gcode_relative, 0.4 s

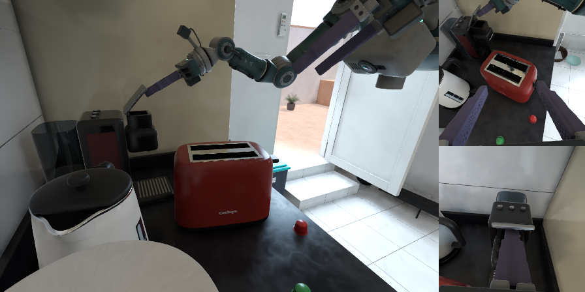R 576 -293 301, 87 -2 -49, -2 -100 0, 0. L 339 7 378, 29 -66 -69, -93 -36 -5, 80. Camera 643 300 383, -38 -85 -37, -91 40 3

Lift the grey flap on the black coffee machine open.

T1 G91 G1 X29.8 Y0.4 Z17.6 A0.0 B0.0 C0.0 S0.2
